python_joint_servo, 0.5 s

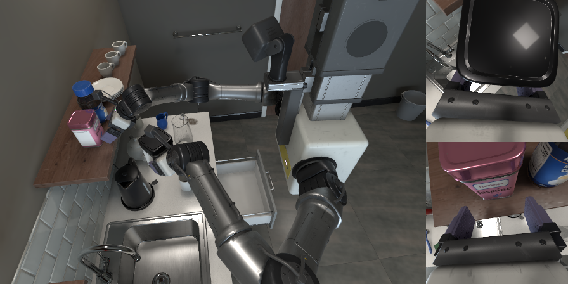R joints 89 10 -60 73 41 -87 47, 715 -32 1513, 74 4 -67, 6 -100 0, 90. L joints 132 52 -109 120 100 -46 27, 491 139 1542, 52 -53 -67, -71 -71 0, 73. Torso joints 616. Base. Camera 327 599 2120, 3 -67 -74, -100 1 -5
right.servo_j([1.547, 0.176, -1.041, 1.270, 0.711, -1.523, 0.820])
right.gripper.move(0.090)
left.servo_j([2.308, 0.909, -1.899, 2.102, 1.738, -0.807, 0.473])
left.gripper.move(0.073)
torso.move(0.616)
base.move(0.000, 0.000, 0.000)

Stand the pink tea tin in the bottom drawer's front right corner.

right.servo_j([1.569, 0.100, -1.039, 1.041, 0.700, -1.404, 0.723])
left.servo_j([2.308, 0.910, -1.898, 2.102, 1.738, -0.806, 0.473])
left.gripper.move(0.063)
